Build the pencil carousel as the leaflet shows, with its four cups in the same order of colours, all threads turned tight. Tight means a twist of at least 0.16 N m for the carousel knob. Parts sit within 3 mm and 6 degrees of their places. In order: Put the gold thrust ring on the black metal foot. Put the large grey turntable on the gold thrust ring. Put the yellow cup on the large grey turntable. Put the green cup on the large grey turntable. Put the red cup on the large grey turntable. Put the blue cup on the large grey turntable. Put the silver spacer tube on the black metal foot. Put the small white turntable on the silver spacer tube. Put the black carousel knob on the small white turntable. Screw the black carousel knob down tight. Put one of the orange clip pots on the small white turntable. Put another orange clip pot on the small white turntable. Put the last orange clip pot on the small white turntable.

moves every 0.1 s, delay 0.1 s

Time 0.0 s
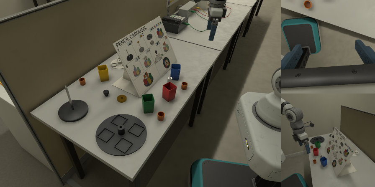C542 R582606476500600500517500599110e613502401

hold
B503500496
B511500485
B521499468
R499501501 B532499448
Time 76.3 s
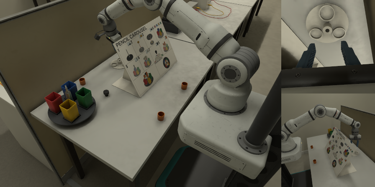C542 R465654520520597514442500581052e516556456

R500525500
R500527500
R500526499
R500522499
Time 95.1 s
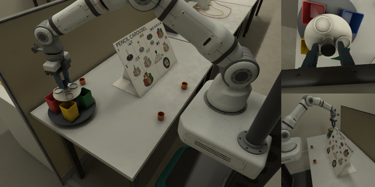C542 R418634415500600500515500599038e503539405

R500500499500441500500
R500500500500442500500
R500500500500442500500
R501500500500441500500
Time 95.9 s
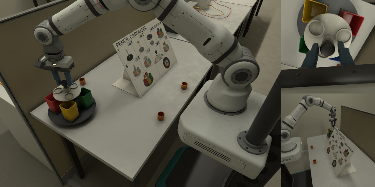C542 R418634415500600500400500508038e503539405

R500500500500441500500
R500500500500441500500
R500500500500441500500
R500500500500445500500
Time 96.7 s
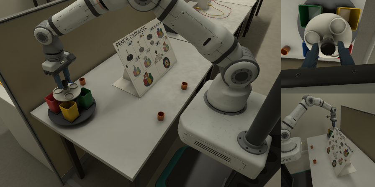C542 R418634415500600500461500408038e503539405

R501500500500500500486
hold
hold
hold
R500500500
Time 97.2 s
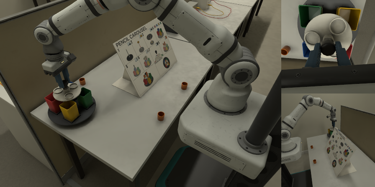C542 R418634415500600500461500408029e503539405

hold
R500500500500513500494
R500500500500534500500
R500500500500551500500
R500500500500558500500
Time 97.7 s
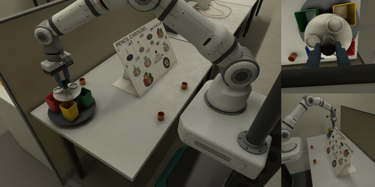C542 R418634415500600500436500423028e503539405

R500500500500559500500
R500500500500559500500
R500500500500559500500
R500500500501559500500
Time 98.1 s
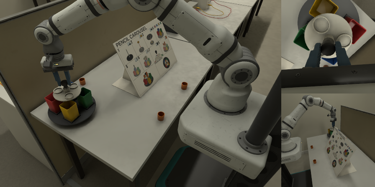C542 R418634415500600500400500495028e503539405

R499500500501559500500
R499500500500559500500
R499500500500559501500
R499500500501559501500
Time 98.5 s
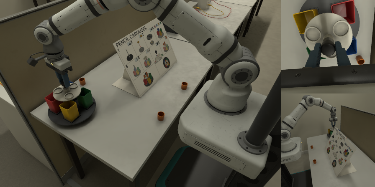C542 R418634415500600500429500570028e503539405

R499501500501559500500
R499501500501559500500
R499501500501559500500
R499501500501559501500
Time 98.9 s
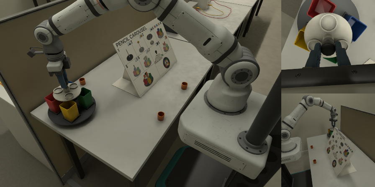C542 R418634415501600499513500599028e503539405

R499501500501559501500
R499501500501559500500
R499501500501559500500
R499501501501559500500
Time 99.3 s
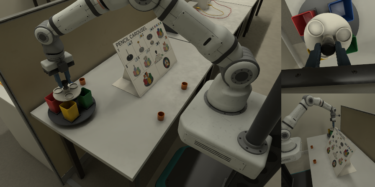C542 R418634415500600499575500566028e503539405

R499501501501559500500
R499501501500559500500
R499501501500558500500
R500501501500558500500
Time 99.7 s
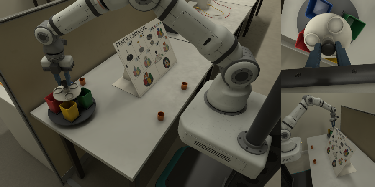C542 R418634415500600500599500489028e503539405

R500501501500559499500
R500501501500559499500
R500501501501559500500
R500501500501559500500
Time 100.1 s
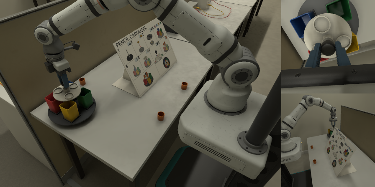C542 R418634415500600500560500420028e503539405

R500501500500547500500
R500501500500525500500
hold
hold
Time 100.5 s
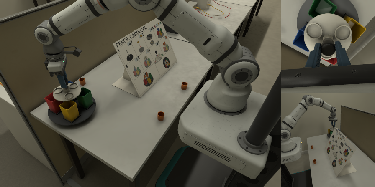C542 R418634415500600500512500401028e503539405

hold
R500501500500500500510
hold
hold
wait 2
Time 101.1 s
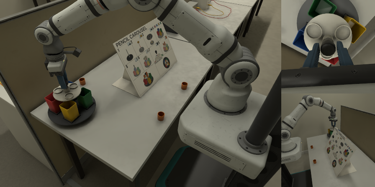C542 R418634415500600500511500401038e503539405

hold
R500499500500488500500
R500499500500466500500
R500500500500448500500
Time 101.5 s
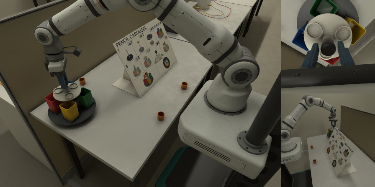C542 R418634415500600500522500403038e503539405

R500500500500442500500
R500500500500441500500
R500500500500441500500
R501500500500441500500
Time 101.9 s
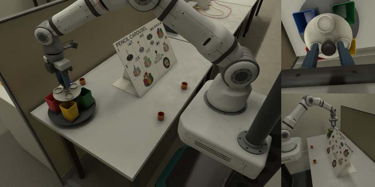C542 R418634415500600500591500458038e503539405

R500500500500441500500
R500500500500441500500
R500500500500442499500
R501500500500442499500
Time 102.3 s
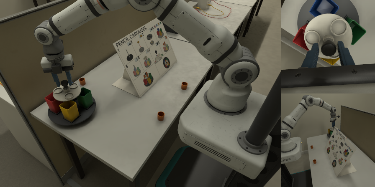C542 R418634415499600500596500528038e503539405

R500500500499441500500
R500500500499441500500
R500500500500441500500
R500500500500441500500
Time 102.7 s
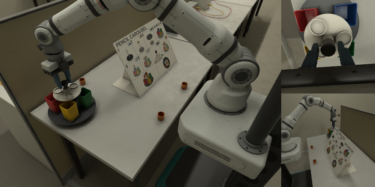C542 R418634415500600500545500589038e503539405

R500500500500441500500
R500500500500442500500
R500500500500442500500
R501500499500441500500
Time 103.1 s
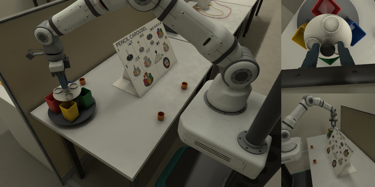C542 R418634415500600500465500594038e503539405

R501500500500441500500
R500500500500441500500
R500500500500441500500
R500500500500441500500
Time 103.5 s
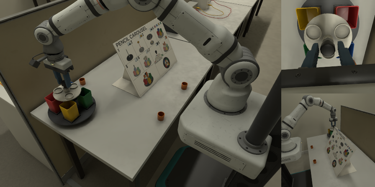C542 R418634415500600500408500538038e503539405

R500500500500441500500
R500500500500441500500
R500500500500441500500
R501500500500442500500
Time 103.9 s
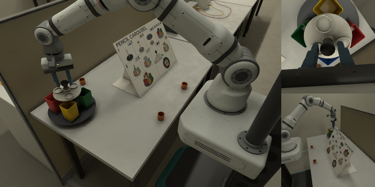C542 R418634415500600500409500458038e503539405

R500500500499442500500
R500500500499454500500
R500500500500475500500
hold
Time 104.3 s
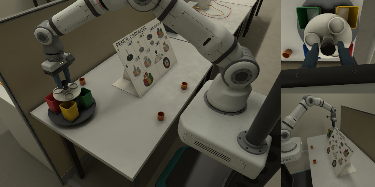C542 R418634415500600500458500409038e503539405

hold
hold
R500500500500500500486
hold
hold
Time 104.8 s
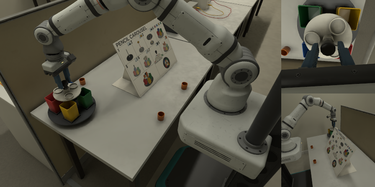C542 R418634415500600500460500408036e503539405

hold
R500500500500504500500
R500501500500523500494
R500501500500544500500
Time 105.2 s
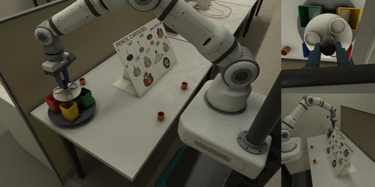C542 R418634415500600500459500409029e503539405

R500501500500556500500
R500501500500559500500
R500501500500559500500
R500501499500559500500
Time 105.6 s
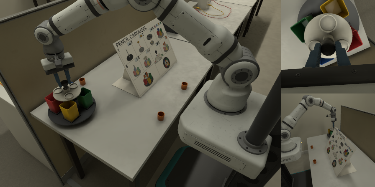C542 R418634415500600500406500466028e503539405

R500501499500559500500
R500501499500559500500
R499501499500559500500
R499501499500559500500
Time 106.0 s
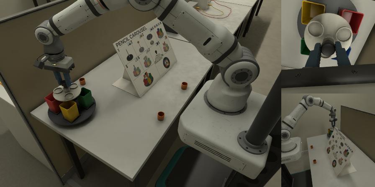C542 R418634415500600500407500536028e503539405

R499501500500559500500
R499501500500558500500
R499501500500558500500
R499501500500559500500
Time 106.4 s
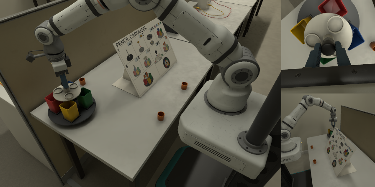C542 R418634415500600500463500593028e503539405

R499501500500559500500
R499501500500559500500
R499501500500559500500
R499501500500559500500
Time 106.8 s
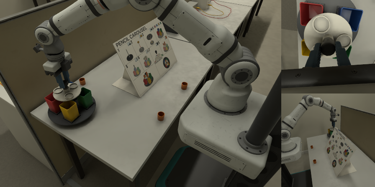C542 R418634415500600500543500590028e503539405

R499501501500559500500
R499501501500559500500
R499501501500559500500
R499501501500559500500
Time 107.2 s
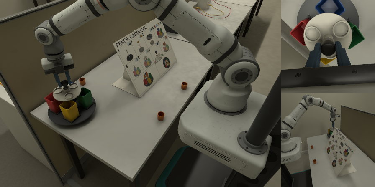C542 R418634415500600500598500520028e503539405

R499501501501559500500
R500501501501559500500
R500501501500559500500
R500501501500559500500
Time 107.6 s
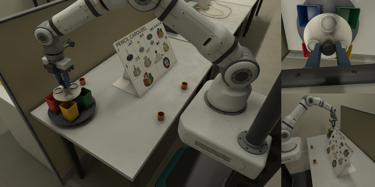C542 R418634415500600500581500442028e503539405

R500501501500559500500
R500501501500555500500
R500501500500536500500
hold
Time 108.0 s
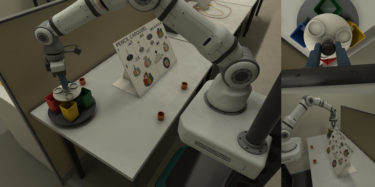C542 R418634415499600500524500403028e503539405

hold
R500501500500500500500
hold
hold
R500501500500500500510
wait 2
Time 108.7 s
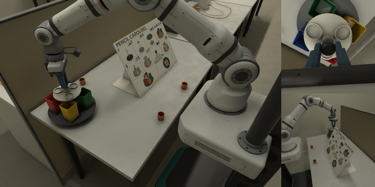C542 R418634415499600500511500401029e503539405

hold
hold
hold
R500500500500488500500
R500500500500466500500
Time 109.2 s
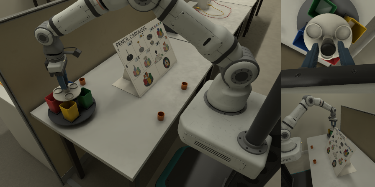C542 R418635415500600500511500401038e503539405

R500500500500449500500
R500500500500442500500
R501500500500441500500
R501500500500441500500
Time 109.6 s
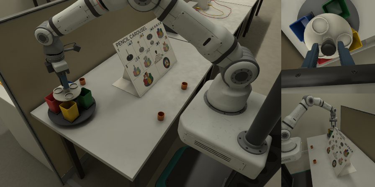C542 R418635415500600500573500432038e503539405

R500500500500441500500
R500500500500441500500
R500500500500441499500
R500500500500441499500
